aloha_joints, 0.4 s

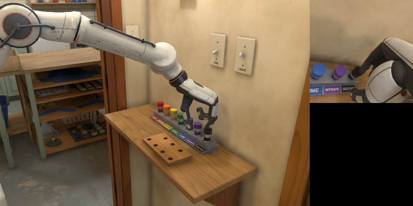R joints 14 40 73 -36 39 30, 817 -222 101, 2 -2 -100, 80 -59 3, 25, tips 21 33 176, 21 97 177, 9 62 106, -14 57 94, -30 55 85. Torso joints 483. Camera 161 -786 528, 58 73 -37, 78 -62 -1
[0.243, 0.693, 1.273, -0.623, 0.680, 0.518, 0.19, 0.021, 0.033, 0.176, 0.021, 0.097, 0.177, 0.009, 0.062, 0.106, -0.014, 0.057, 0.094, -0.030, 0.055, 0.085, 0.483]

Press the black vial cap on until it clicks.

[0.251, 0.552, 1.394, -0.593, 0.731, 0.454, 0.40, 0.021, 0.016, 0.176, 0.021, 0.121, 0.178, 0.009, 0.062, 0.106, -0.014, 0.057, 0.093, -0.030, 0.055, 0.084, 0.483]
